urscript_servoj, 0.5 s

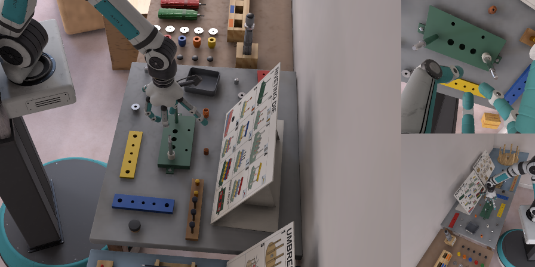R joints 34 13 125 0 41 111, 407 -233 159, 0 0 -100, -82 -58 0, 34, tips 0 -25 146, 113 -37 129, 15 20 147, -15 20 147, -113 -37 129. Torso joints 686. Base. Camera 191 -1216 1346, 19 59 -79, 95 -31 0
servoj([0.5909, 0.2298, 2.1863, -0.0027, 0.7206, 1.9361])
rq_move(201)
set_thumb([0.000, -0.025, 0.146])
set_index([0.113, -0.037, 0.129])
set_middle([0.015, 0.020, 0.147])
set_ring([-0.015, 0.020, 0.147])
set_little([-0.113, -0.037, 0.129])
set_torso([0.686])
set_base([0.000, 0.000, 0.0000])

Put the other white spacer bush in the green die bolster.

servoj([0.2583, 0.1967, 2.3072, 0.0003, 0.6375, 2.3199])
set_index([0.112, -0.037, 0.129])
set_middle([0.014, 0.019, 0.146])
set_little([-0.112, -0.037, 0.129])
